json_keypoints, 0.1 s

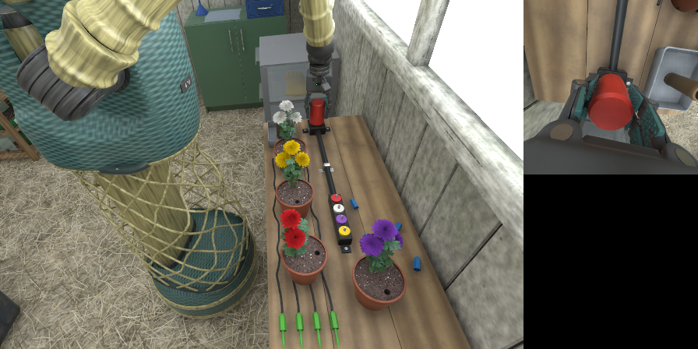R 539 243 87, 0 1 -100, -100 -10 0, 50. Camera 610 -649 657, -23 67 -70, 97 24 -9
{"arm": {"points": [538.8, 242.4, 207.0, 573.7, 246.5, 87.0, 504.0, 239.7, 87.0]}}

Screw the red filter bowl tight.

{"arm": {"points": [539.0, 242.4, 206.8, 581.0, 247.3, 86.8, 496.9, 239.0, 86.8]}}
